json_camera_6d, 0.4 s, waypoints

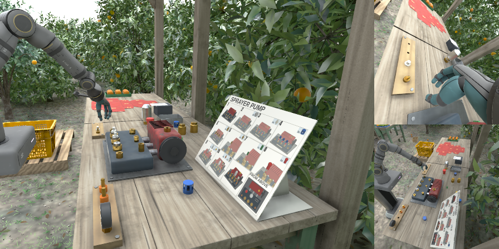R -407 -33 1210, -3 97 26, 35 -23 91, 27, tips 13 19 105, 20 59 105, 5 59 105. Base. Camera 412, 3 -96 -27
{"arm": {"position": [-0.407, -0.033, 1.210], "rotation": [-0.935, -0.117, 0.335, 0.354, -0.233, 0.906], "gripper": 0.027, "thumb": [0.013, 0.019, 0.105], "index": [0.020, 0.059, 0.105], "middle": [0.005, 0.059, 0.105]}, "base": [0.000, 0.000, 0.000]}

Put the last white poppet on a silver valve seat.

{"arm": {"position": [-0.464, -0.009, 1.309], "rotation": [-0.943, -0.110, 0.313, 0.331, -0.245, 0.911], "gripper": 0.028, "thumb": [0.013, 0.019, 0.105], "index": [0.020, 0.059, 0.105], "middle": [0.005, 0.059, 0.105]}, "base": [0.000, 0.000, 0.000]}
